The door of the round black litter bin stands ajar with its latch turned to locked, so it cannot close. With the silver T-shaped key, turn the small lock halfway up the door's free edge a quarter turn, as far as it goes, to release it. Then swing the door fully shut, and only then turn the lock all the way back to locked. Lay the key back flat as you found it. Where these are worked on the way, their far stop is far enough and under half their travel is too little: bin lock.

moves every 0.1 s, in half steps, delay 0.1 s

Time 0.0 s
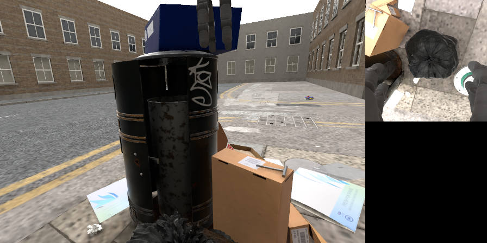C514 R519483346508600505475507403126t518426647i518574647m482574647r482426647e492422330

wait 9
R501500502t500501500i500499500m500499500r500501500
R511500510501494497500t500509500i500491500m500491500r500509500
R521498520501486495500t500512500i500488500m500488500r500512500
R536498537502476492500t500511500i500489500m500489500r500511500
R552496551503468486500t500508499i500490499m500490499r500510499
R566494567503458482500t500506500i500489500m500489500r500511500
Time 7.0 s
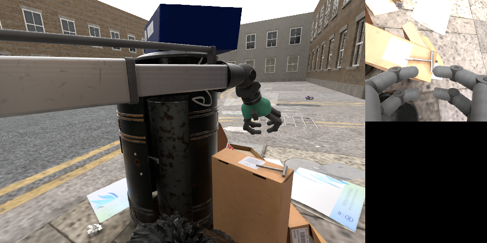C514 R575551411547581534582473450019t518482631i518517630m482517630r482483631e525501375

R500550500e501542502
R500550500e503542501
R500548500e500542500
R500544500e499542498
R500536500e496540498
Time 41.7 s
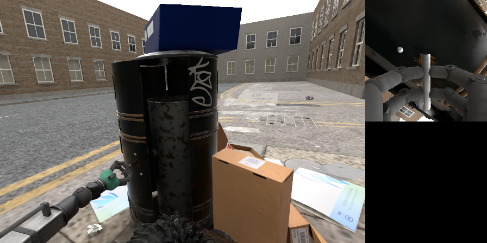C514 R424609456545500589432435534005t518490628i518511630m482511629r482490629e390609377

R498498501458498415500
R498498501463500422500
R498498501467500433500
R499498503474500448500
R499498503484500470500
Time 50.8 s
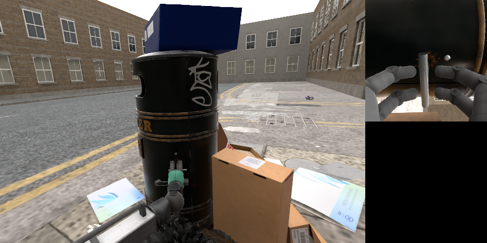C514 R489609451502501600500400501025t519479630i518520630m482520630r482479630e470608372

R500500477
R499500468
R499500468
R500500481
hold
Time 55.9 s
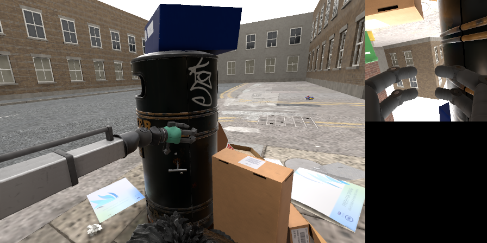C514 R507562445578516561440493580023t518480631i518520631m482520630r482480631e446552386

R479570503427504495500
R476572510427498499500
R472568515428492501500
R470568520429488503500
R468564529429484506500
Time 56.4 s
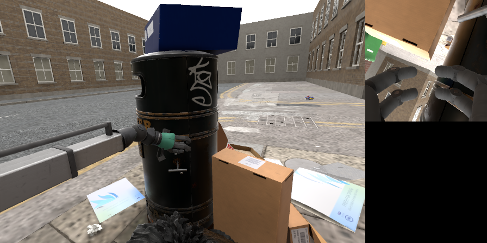C514 R500581447579548539440546565023t518480631i518520631m482520630r482480631e440551399

R466560537431480509500
R467558543435476516500
R468560545436472522500
R477562535448476534500
R487564522464484545500
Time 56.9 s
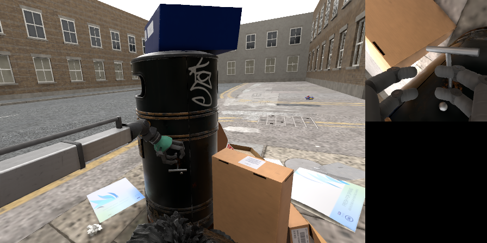C514 R491598457563576516422562513023t518480631i518520631m482520630r482480631e440552422

R496554509478490548500
R499540503487496545500
R499528498492498537500
R502518499497498530500
R502512499499500522500
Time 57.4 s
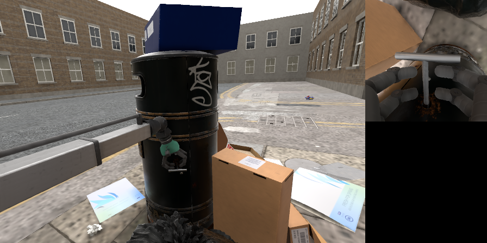C514 R489611458527596505404527499023t518480631i518520631m482520630r482480631e458552433

R500506500499500514500
R500504500500500507500
R502500499499500503500
hold
hold
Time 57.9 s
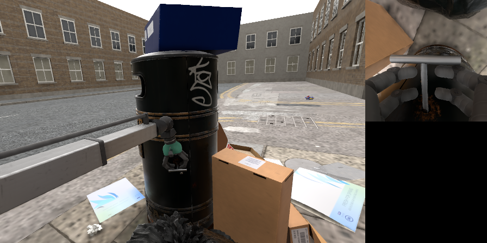C514 R489612458518598505402518499023t518481631i518520631m482520630r482480631e465551434

Rt500501500i500499500m500499501r500502500
Rt500502499i500497499m500498499r500503499
R502500499t500501500i500499500m500499500r500501500
Rt500504500i500495500m500495500r500505500
Ri500495500
Rt500504500i500495500m500495500r500505500
Rt500503500i500495500m500495500r500505500
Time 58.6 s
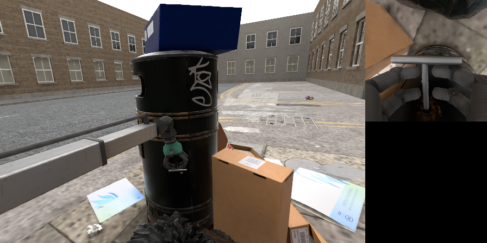C514 R489612458518598505402518499014t518485631i518515631m482516631r482485631e465551434

Rt500503500i500495500m500495500r500505500
Rt500503500i500495500m500495500r500505500
Rt500504500i500495500m500495500r500505500
Rt500504500i500500499m500499500r500500499
Rt500501498i500496497m500496498r500505497
Rt500504496i500491494m500492494r500509494
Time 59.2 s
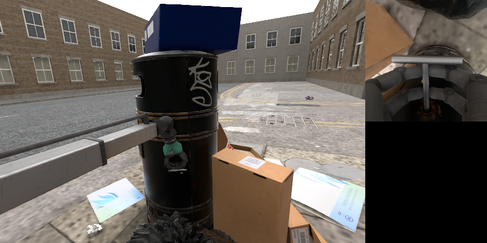C514 R489612458518598505402518499006t518489632i518511632m482511631r482489632e465551434

Rt500506494i500486492m500487492r500514492
Rm500488493r500513493
Rt501506496i500489494
hold
hold
R500500496t500506497
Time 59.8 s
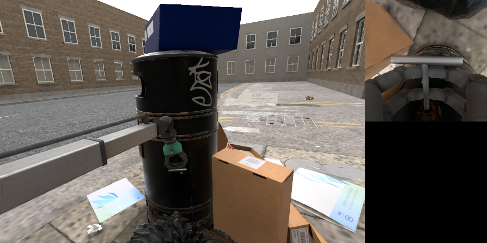C514 R489612458518598505402518499004t519489630i518509630m482509630r482490630e465551434

R499500491
R499500487
R500500484
R502500480
R501500478
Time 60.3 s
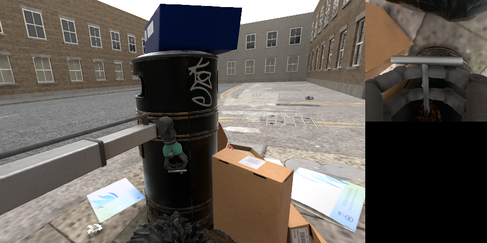C514 R489612455518598505402518499004t519489630i518509630m482509630r482490630e465551431

R500500477
R501500474
R502500473
R502500476
R500500484
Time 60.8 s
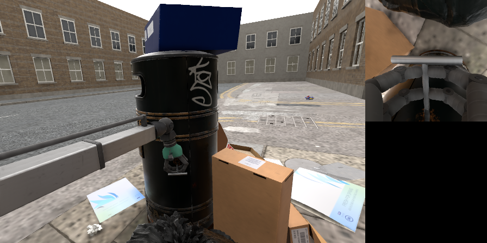C514 R489612448518598505402518499004t519489630i518509630m482509630r482490630e465551425

hold
hold
hold
R500496500
R500484500e500484500
R500466500e500468500
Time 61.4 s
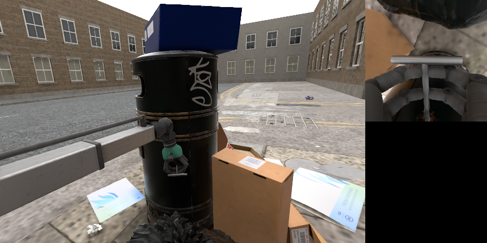C514 R489611447518598505402518499004t519489630i518509630m482509630r482490630e464551423

R500450500e497458499
R500444500e497456499
R500446500e497456499
R500450500e500458500
R500462500e504462502
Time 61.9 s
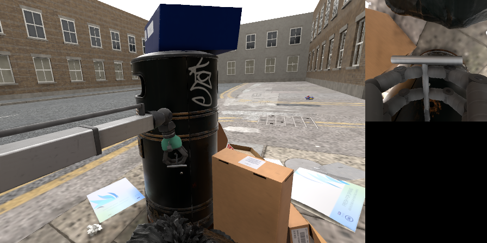C514 R489599447519598505402519499004t519489630i518509630m482509630r482490630e464540422

hold
hold
hold
hold
R502500499500502500500
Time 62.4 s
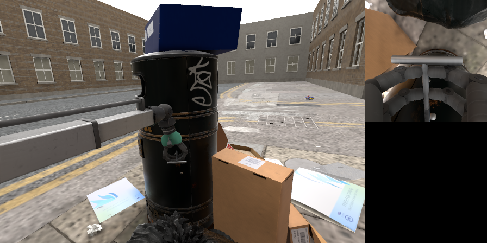C514 R489596447518598505402518499004t519489630i518509630m482509630r482490630e464535423

R506498499504510500500
R511498498511518498500
R519496496517532497500
R527494495524548497500
R537490492531562500500
